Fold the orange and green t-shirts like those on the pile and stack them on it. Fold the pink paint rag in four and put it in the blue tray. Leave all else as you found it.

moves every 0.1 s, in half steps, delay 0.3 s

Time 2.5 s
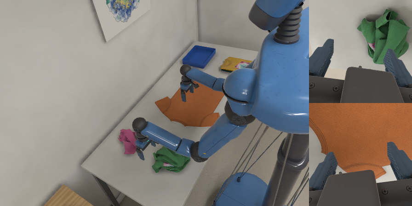C544 R514795556500600500559500580094e578741508 L448781435500600500559500580094e518748405

hold
R513488515500510500500
R531472536502524502500
R544460552502530504500
R548458556502532504500 L502498500
R546458556502534502500
R546460556502534502500
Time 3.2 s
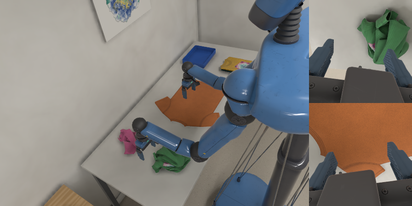C544 R520790563499600501570500571094e581742510 L448781435500600500559500580094e518748405

R546460556504534502500
R544460554504534502500
R546458554502534502500
R546458556502534504500
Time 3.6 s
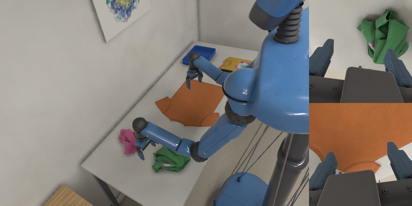C544 R530781575497600503587501550094e584741515 L448781435500600500559500580094e518748405

R546458556502532504500
R546460554502532502500
R546460554502534502500
R546460556504534502500
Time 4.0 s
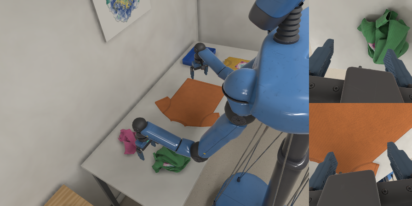C544 R541772588495600506596503526094e587738522 L448781435500600500559500580094e518748405

R546460556504534502500
R546458554502534502500
R546458554502532502500
R548460556502532504500
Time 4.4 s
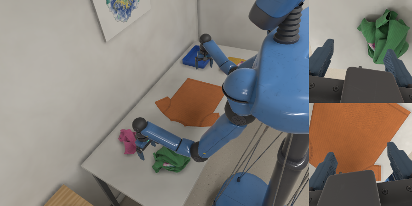C544 R551763600495599509600505500094e590734530 L448781435500600500559500580094e518748405

R548460556502534504500
R546458554504534502500
R533468539504524502500
R515486517502510500500
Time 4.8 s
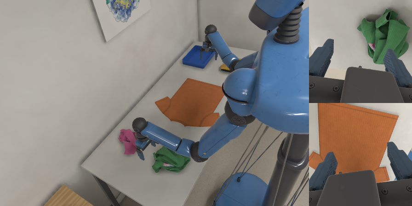C544 R561754612495599511596508474094e593728538 L448781435500600500559500580094e518748405

hold
hold
hold
hold
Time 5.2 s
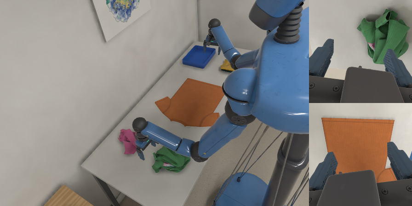C544 R566750617496599513593509464094e594725542 L448781435500600500559500580094e518748405

B500499500
B502494501
B506486502
B510476503
B513467503
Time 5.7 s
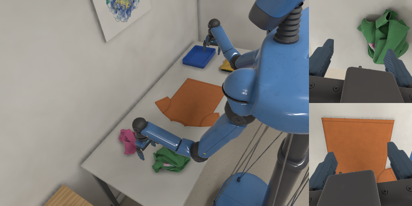C544 R566750617496599513593509464094e594725542 L448781435500600500559500580094e518748406

B516458504
B518452505
B520447506
B522443506
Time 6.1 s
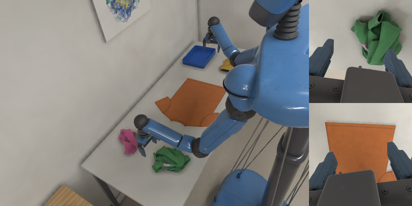C544 R567749628496599514593509465094e597725557 L451781445500600500559500581094e522748420

B524440507
B524439507
B524439506
B523441506
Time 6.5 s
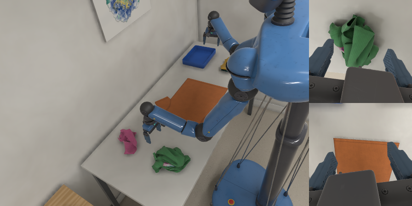C544 R571750654495599513594509467094e601725583 L458781468500600500557500582094e529748444

B522444506
B519449506
B517455505
B515462504
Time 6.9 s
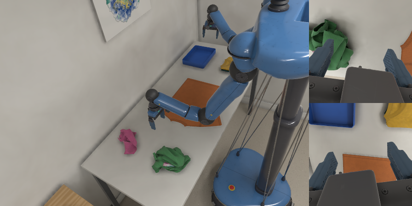C544 R573750682495599513595509469094e605725610 L464781494500600500555500583094e536748470

B512470503
B508478502
B504488502
hold
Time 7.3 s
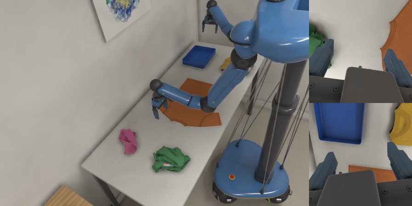C544 R575750701495599513595509470094e608725628 L469781512500600500554500584094e540748488

hold
hold
hold
hold
